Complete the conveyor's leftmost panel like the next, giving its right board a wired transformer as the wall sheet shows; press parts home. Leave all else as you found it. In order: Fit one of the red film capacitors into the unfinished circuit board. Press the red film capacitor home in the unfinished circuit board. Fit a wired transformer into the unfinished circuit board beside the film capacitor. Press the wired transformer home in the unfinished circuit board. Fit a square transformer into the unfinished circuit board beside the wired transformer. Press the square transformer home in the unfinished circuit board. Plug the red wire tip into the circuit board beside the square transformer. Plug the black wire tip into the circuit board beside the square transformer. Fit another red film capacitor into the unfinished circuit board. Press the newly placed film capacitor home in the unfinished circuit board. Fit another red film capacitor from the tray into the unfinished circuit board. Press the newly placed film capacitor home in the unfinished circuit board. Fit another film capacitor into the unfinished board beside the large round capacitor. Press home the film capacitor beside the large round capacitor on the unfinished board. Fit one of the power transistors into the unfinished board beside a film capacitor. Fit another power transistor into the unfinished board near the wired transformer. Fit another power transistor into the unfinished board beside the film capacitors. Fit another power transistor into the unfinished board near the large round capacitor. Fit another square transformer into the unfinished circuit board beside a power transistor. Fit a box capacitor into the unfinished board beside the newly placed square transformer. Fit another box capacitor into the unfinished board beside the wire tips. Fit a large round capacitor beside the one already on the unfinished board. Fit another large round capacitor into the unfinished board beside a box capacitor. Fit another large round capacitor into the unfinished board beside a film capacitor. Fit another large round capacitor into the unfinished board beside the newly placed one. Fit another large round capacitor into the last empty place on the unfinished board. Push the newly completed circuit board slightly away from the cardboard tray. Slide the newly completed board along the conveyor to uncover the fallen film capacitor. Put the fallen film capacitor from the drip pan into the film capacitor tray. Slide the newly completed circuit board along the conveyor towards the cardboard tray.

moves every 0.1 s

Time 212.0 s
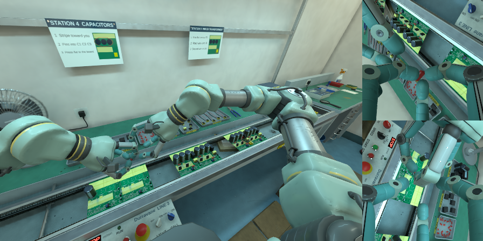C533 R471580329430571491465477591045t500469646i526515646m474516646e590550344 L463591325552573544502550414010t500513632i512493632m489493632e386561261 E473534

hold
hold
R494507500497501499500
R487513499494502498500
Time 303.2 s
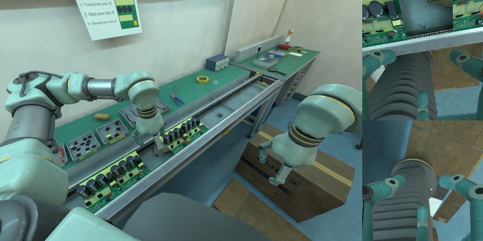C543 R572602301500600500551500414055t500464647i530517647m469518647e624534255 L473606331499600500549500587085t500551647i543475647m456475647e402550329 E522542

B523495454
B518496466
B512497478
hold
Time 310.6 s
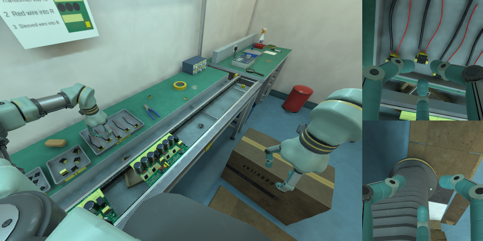C544 R577600295500600500551500414055t500464647i530517647m469518647e633533245 L402636365500600500490500599026t500521645i519489645m482490645e378558294 E522542

Lt500502501i502499501m498499501
Li501499501
Li501499501
hold
L499500498
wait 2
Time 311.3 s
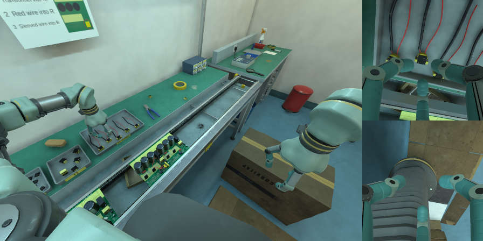C544 R577600295500600500551500414055t500464647i530517647m469518647e633533245 L402636365500600500490500599029t500523646i520489647m480489646e378558294 E522542

hold
L501511496500500501500
L501522496
L501525496
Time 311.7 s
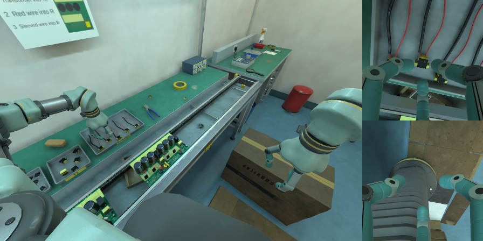C544 R577600295500600500551500414055t500464647i530517647m469518647e633533245 L401641365500600500490500599029t500523646i520489647m480489646e379559294 E522542

L500520497
L500514497
L500512496
L501509497
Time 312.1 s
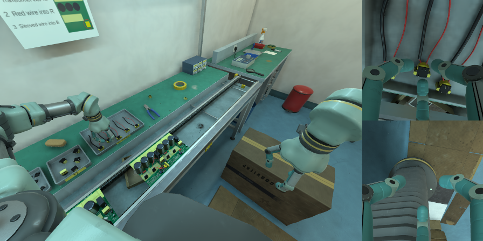C544 R577600295500600500551500414055t500464647i530517647m469518647e633533245 L401646365500600500490500599029t500523646i520489647m480489646e380561295 E522542

L501507497
L501504497
hold
hold
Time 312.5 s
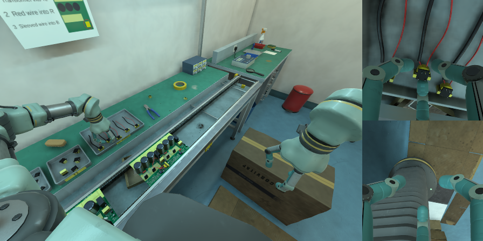C544 R577600295500600500551500414055t500464647i530517647m469518647e633533245 L402648365500600500490500599029t500523646i520489647m480489646e380562296 E522542

Lt500496500i496502500m503502500
Li495503500m504502500
Lt500495500
Lt500495500i495503500m504502500
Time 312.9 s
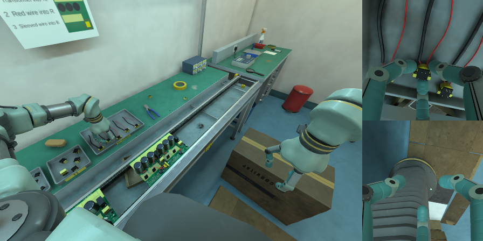C544 R577600295500600500551500414055t500464647i530517647m469518647e633533245 L401648365500600500490500599021t500518647i516491647m484490646e380561296 E522542

Lt500495500i495503500m504502500
Lt500501500i495503500m499500500
Lt500497499i496502498m504503498
Lt500494497i492505495m508505496
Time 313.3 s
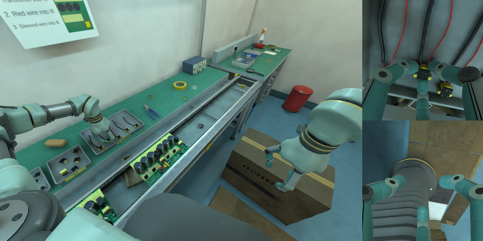C544 R577600295500600500551500414055t500464647i530517647m469518647e633533245 L401648365500600500490500599018t500518647i513492647m484491647e380561296 E522542

Lm509505496
Lt500493497i492505496m509505496
hold
hold
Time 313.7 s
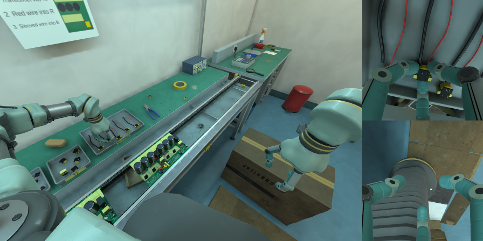C544 R577600295500600500551500414055t500464647i530517647m469518647e633533245 L401648365500600500490500599016t500517647i512493646m485492646e380561296 E522542

hold
hold
hold
hold
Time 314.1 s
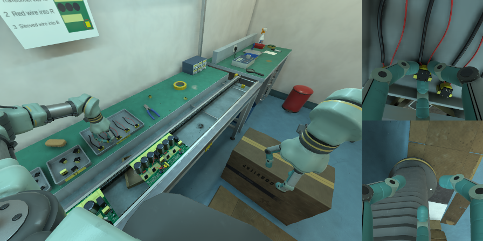C544 R577600295500600500551500414055t500464647i530517647m469518647e633533245 L401648365500600500490500599016t500517647i512493647m485492646e380561296 E522542

R500499501502509505500 L501496497
R499496504504518511500 L501492497
R499495506504524515500 L501484497
R499495506503524516500 L501478497
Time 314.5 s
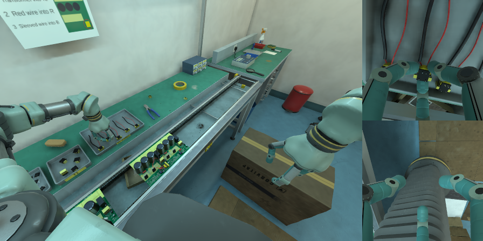C544 R576599297490599504535507406055t500464647i530517647m469518647e636537241 L402645365500600500490500599016t500517647i512493647m485492646e380561295 E522542

R499495507502524516500 L501474497
R499495507501524516500 L505473497
R499495508500523517500 L519470494
R498496507499523518500 L533467491499500500500
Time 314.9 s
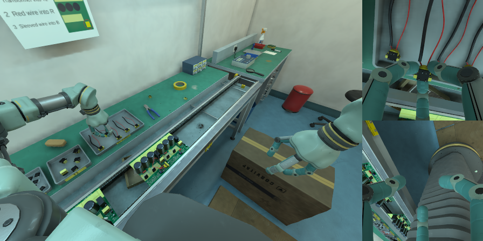C544 R574596301470595512499512401055t500464647i530517647m469518647e640544235 L405633364500600500490500599016t500517647i512493647m485492646e378558294 E522542

R498496507498523518500 L546466488498503497500
R499496506496522518500 L552469487497506493500
R499495506495521519500 L555475486496510488500
R498495507495521519500 L556479486495514483500e523499530
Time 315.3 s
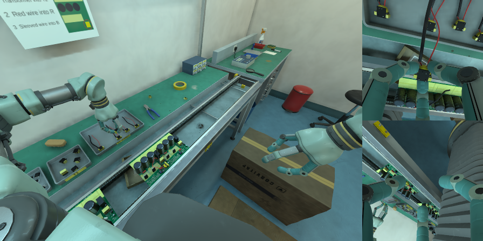C544 R573594305453586518469503405055t500464647i530517647m469518647e642551231 L424622360510599496499504600016t500517647i512493647m485492646e380556296 E522542

R498496507494521519500 L557482487494517479500e523499529
R498496507493520520500 L557481487495518477500t500492497i492505495m509505496
R499496507492519520500 L557482486496517477500t500491496i490506494m510506495
R499495507491518521500 L557481486498516477500t500490496i489506494m511506495
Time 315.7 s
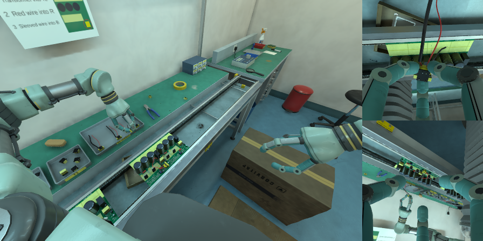C544 R572592309438575524447483417055t500464647i530517647m469518647e643557226 L446615356535593486523506597015t500517647i512493646m486492646e383556300 E522542

R498496507490517521500 L557483486499515476500
R498496507489517521500 L557483486500515476500
R498496507489516521500 L557483486501515476500
R498496507488515522500 L558483486502514475500
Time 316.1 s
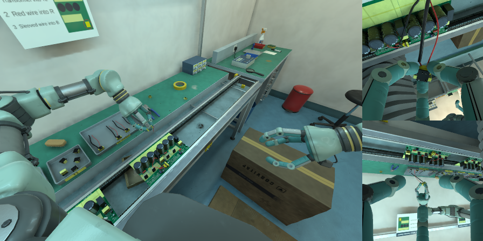C544 R570589312426560529439457434055t500464647i530517647m469518647e643563224 L468608351558578477542496591015t500516647i512492646m486491646e387558305 E522542

R498496507488514522500 L558483486503513475500
R498496507487513522500e492515523 L558483486504512475500
R498496507486511522500 L557483486505511475500
R498496507486510523500 L557484485505510474500
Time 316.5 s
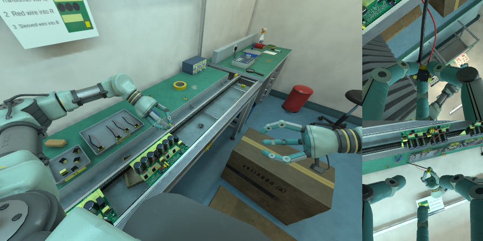C544 R569587316416543533446430454055t500464647i530517647m469518647e643568223 L489601347576558470551476582015t500516647i512492646m486491646e392563310 E522542

R498496507485509523500 L558484485505509474500e535525524
R498496507485509523500 L558484486506508473500e537527523
R498496507484508523500 L558483486507506473500
R497497507484506524500 L558484485508505473500
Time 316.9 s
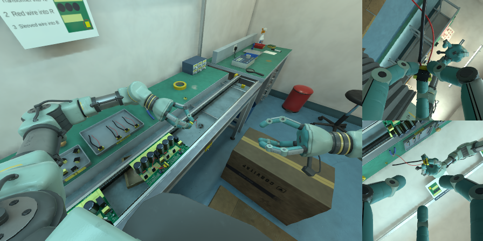C544 R568585319410525536465409475055t500464647i530517647m469518647e641574224 L511594343588532465547453575015t500516647i512492646m486491646e401571315 E522542

R497496507484505524500 L559483485508504473500
R497496507484504523500 L559484485508503474500
R493496508485503522500 L559486484507502477500
R488497509487501519500 L557489482506501481500
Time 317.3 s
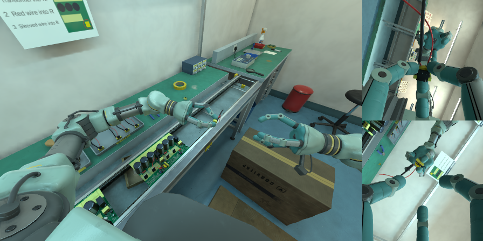C544 R565583323407505537493400496055t500464647i530517647m469518647e639581226 L533587338593506463531433567015t500516647i512492646m486491646e415585320 E522542

R482499509492500513500 L549493483504500488500t500492496i491506495m510506495
R480500508 L537497485t500493497i492505496m508505496
R486501504 L521500490t500494497i493505496
R493500500500501500500
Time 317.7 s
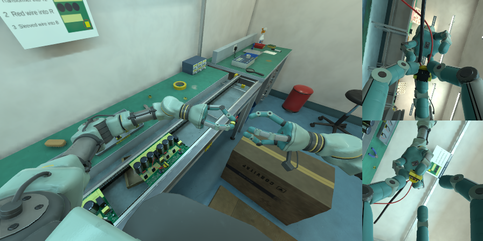C544 R559582326407500536501400501055t500464647i530517647m469518647e636585231 L545586334593500463526429565016t500516647i512492646m485491646e426591322 E522542

hold
L501500497
hold
hold
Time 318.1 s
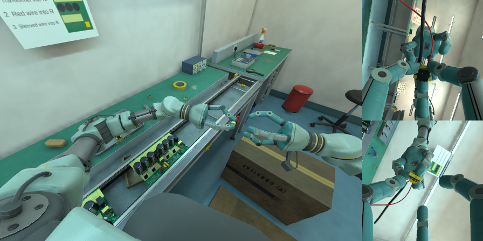C544 R559582326407500537501400502055t500464647i530517647m469518647e636585231 L545586334593500463526429566016t500516646i512492646m485491646e426591322 E522542

R501501498
hold
hold
R500501497
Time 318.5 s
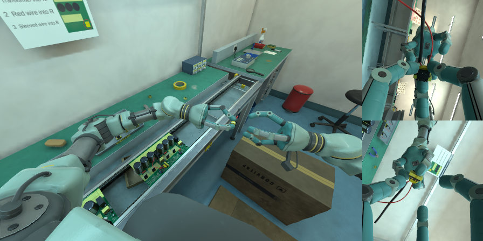C544 R559582326407500537501400502055t500464647i530517647m469518647e636585231 L545585334593500463526429566016t500516646i512492646m485491646e426591322 E522542

hold
hold
hold
hold
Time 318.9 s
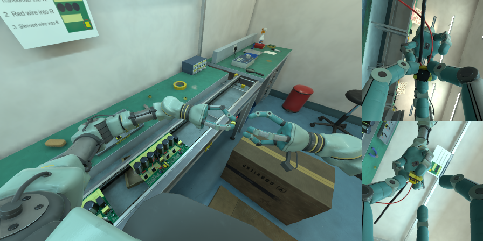C544 R559582326407500537501400502055t500464647i530517647m469518647e636585231 L545585334593500463526429566016t500516646i512492646m485491646e426591322 E522542

hold
hold
B499500502
B494501509
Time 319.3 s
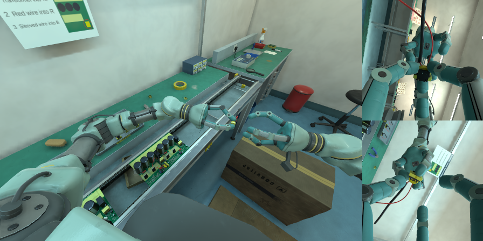C544 R559582326407500537501400502055t500464647i530517647m469518647e636585231 L545586334593500463526429566016t500516646i512492646m485491646e426591322 E522542

B486502520
B477503533
B470505544
B463507552
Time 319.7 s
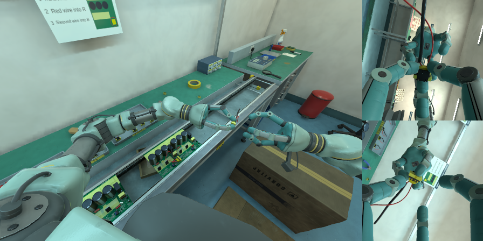C544 R559582326407500537500400502055t500464647i530517647m469518647e639585229 L545585333593500463526429566016t500516646i512492646m485491646e430591325 E522542

B457507560
B452506568
B450504575
L505501495 B447502578
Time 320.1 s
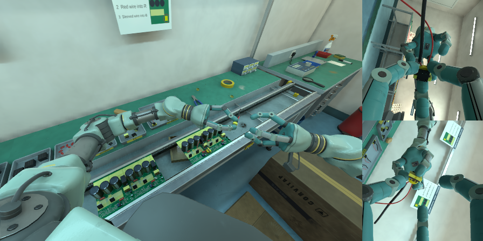C544 R562582325407501537500400502055t500464647i530517647m469518647e642585227 L548586333593499463526429566016t500516646i512492646m485491646e436591325 E522542

B445501580
B444501581
B443499579
B444499576
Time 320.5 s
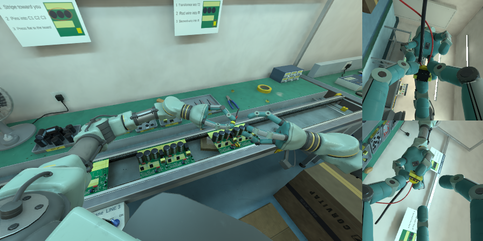C542 R559582332407499537501400500055t500464647i530517647m469518647e635587242 L545586340593501463527428564016t500516646i512492646m485491646e430593337 E522542

B450503572
L495505513 B458506566
R500501505 L499502506 B464508556
B469509547
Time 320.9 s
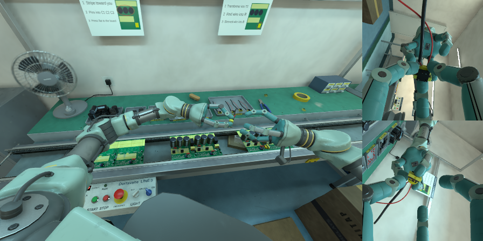C542 R562582336407501537499400501055t500464647i530517647m469518647e643587247 L548586343593499463525428565016t500516646i512492646m485491646e441593336 E522542

B475506537
B483502527
B490499514
L504503505 B496501508
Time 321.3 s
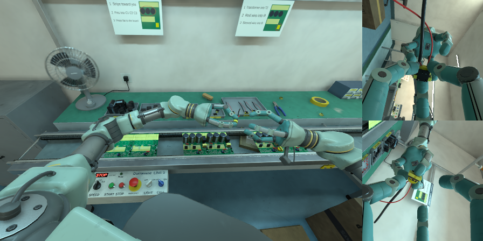C542 R565583337407499538501400501055t500464647i530517647m469518647e639588248 L551587344593501463527429565016t500516646i512492646m485491646e440593336 E522542

B499509514
B499520529
B498531545
B496541557
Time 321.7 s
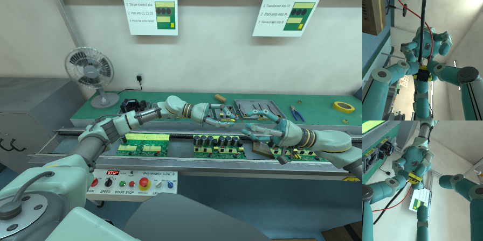C542 R561583336407499537501400502055t500464647i530517647m469518647e637588244 L547587344593501463527429565016t500516646i512492646m485491646e437594334 E522542

B495547566
B494550571
B495550572
B495546567
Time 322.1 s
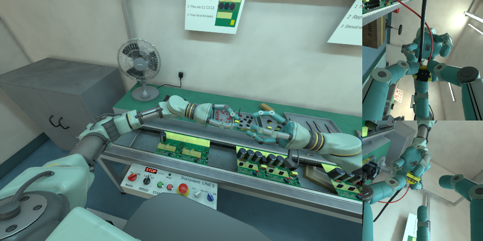C543 R566582330407502537499400503055t500464647i530517647m469518647e647586234 L553587338593499463525430567016t500516646i512492646m485491646e444591324 E522542

B495539558
B496531547
B498521532
L501504504 B499510516
